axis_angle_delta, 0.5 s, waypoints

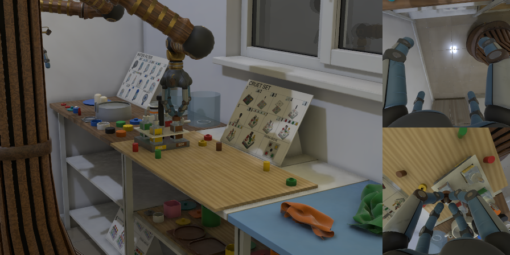R 550 -8 161, 0 -1 -100, -15 99 -1, 24, tips 0 -22 179, 22 1 179, 0 22 178, -22 0 179. L 111 655 309, 0 0 -100, 66 -75 0, 195, tips 0 110 179, 110 0 179, 0 -110 179, -110 0 179. Base. Camera -548 -2062 698, 48 84 -25, 87 -49 0

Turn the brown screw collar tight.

right position: 0.0 0.0 -0.8; rotation: 0.01 -0.02 -1.00 12.2; gripper: 2.4; thumb: 0.0 0.0 0.0; index: 0.0 -0.1 0.0; middle: 0.0 0.0 0.1; ring: 0.0 0.0 0.0
left position: 0.0 0.0 0.0; rotation: -0.03 -0.06 -1.00 0.6
base: 0.0 0.0 -0.1
